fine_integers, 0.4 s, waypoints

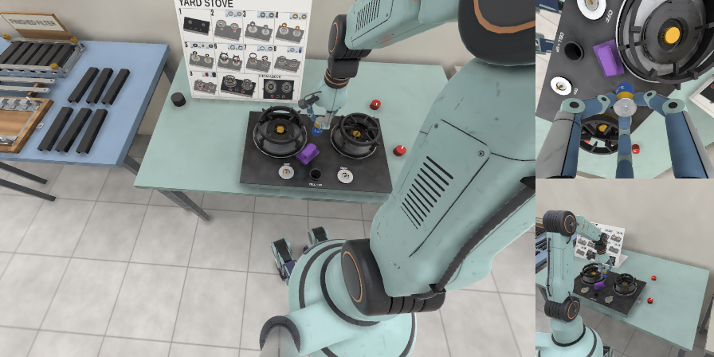R 386 -93 168, 1 -1 -100, 95 -32 1, 27, tips 0 -21 145, 19 11 145, -19 11 146. Base. Head -17 66. Camera 32 192 664, 39 -12 -91, -30 -96 0
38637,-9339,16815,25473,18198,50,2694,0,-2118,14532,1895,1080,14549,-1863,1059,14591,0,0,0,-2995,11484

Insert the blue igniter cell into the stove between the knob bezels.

29577,-6164,17793,25534,18251,-53,1241,0,-864,13937,133,159,13574,-53,66,13598,17,-8,-2,-3013,11459
